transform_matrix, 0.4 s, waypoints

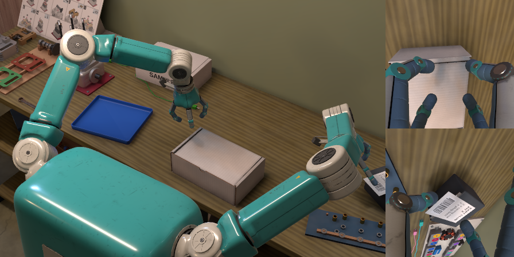R 623 -400 148, 35 -24 -90, 76 -49 43, 44, tips 0 -29 123, 95 0 110, 0 29 123, -93 0 111. L 522 104 166, 17 -3 -99, 75 65 11, 56, tips 0 35 123, 34 0 123, 0 -34 123, -35 0 123. Base. Camera -624 -695 1296, 63 43 -64, 56 -83 -1
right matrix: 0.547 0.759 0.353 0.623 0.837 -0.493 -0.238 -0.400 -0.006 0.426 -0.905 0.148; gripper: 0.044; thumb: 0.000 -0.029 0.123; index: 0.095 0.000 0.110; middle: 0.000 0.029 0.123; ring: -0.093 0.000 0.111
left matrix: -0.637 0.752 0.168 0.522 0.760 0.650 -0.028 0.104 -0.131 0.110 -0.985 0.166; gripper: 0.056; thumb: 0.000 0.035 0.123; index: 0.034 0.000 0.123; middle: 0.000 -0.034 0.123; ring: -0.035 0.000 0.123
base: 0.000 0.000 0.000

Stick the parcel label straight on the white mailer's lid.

right matrix: 0.550 0.622 0.557 0.608 0.835 -0.406 -0.371 -0.435 -0.005 0.669 -0.743 0.099; gripper: 0.036; thumb: 0.000 -0.025 0.123; index: 0.095 0.000 0.109; middle: 0.000 0.025 0.123; ring: -0.096 0.000 0.109
left matrix: -0.637 0.752 0.169 0.522 0.760 0.650 -0.028 0.103 -0.131 0.110 -0.985 0.166; index: 0.035 0.000 0.123; middle: 0.000 -0.035 0.123; ring: -0.035 0.000 0.124
base: 0.000 0.000 -0.001
